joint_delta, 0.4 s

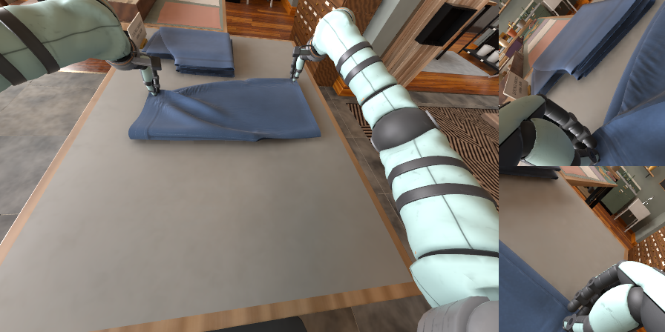R joints 95 55 -39 48 77 -79 42, 815 -366 19, 4 0 -100, 99 -16 4, 4, tips 13 31 105, 18 48 105, 3 47 105. L joints 114 45 -76 66 91 -73 63, 770 86 19, 0 0 -100, -99 17 0, 0, tips 13 -32 104, 18 -44 105, 3 -45 105. Torso joints 51. Base. Head -16 33. Camera 298 -26 326, 49 -23 -84, -25 -96 12

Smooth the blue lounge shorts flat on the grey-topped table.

R499499500498499503498499t500500500i500499500 L499499500498499501499500t500501500i500500500m500500500 B500500500
